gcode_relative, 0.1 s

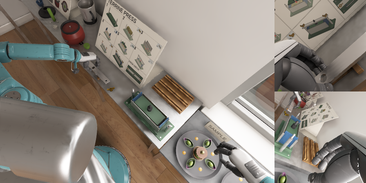R 479 -314 205, 9 26 -96, 34 90 28, 17, tips 15 31 125, 24 62 126, 6 63 125. L 415 403 35, -1 0 -100, -100 1 1, 25, tips 15 -27 124, 23 -67 125, 7 -67 125. Base. Camera 233 -136 788, 31 31 -90, 73 -68 2

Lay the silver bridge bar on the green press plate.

T1 G91 G1 X0.0 Y0.0 Z0.0 A0.0 B0.0 C0.0 S17.0
T2 G91 G1 X3.6 Y-10.1 Z19.5 A0.0 B0.0 C0.0 S10.0
